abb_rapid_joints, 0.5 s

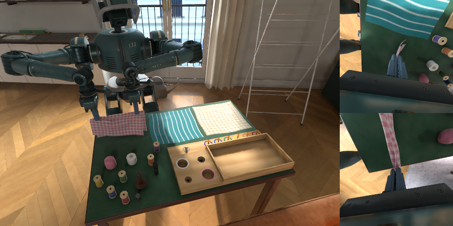R joints 107 43 -105 113 -79 83 -22, 408 -156 129, 0 0 -100, 100 1 0, 2. L joints 101 21 -97 103 99 -85 -8, 407 28 129, 1 0 -100, 100 1 1, 2. Torso joints 291. Base. Camera 1154 31 666, -78 17 -61, 23 97 -3
T_ROB_R: MoveAbsJ [107.3,42.7,-104.8,113.5,-79.3,82.6,-22.0], vmax, fine, tool0;
T_ROB_R: g_MoveTo 2.2;
T_ROB_L: MoveAbsJ [101.1,20.8,-96.9,103.2,99.2,-84.7,-8.2], vmax, fine, tool0;
T_ROB_L: g_MoveTo 1.9;
Set_torso [291.3];
Set_base [0.0,0.0,0.0];

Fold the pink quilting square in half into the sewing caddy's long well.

T_ROB_R: MoveAbsJ [113.3,42.3,-102.4,111.2,-72.5,87.6,-23.2], vmax, fine, tool0;
T_ROB_R: g_MoveTo 3.6;
T_ROB_L: MoveAbsJ [105.4,21.0,-92.4,101.6,104.5,-90.1,-9.8], vmax, fine, tool0;
T_ROB_L: g_MoveTo 3.4;
Set_torso [290.3];
Set_base [0.0,-0.1,0.0];
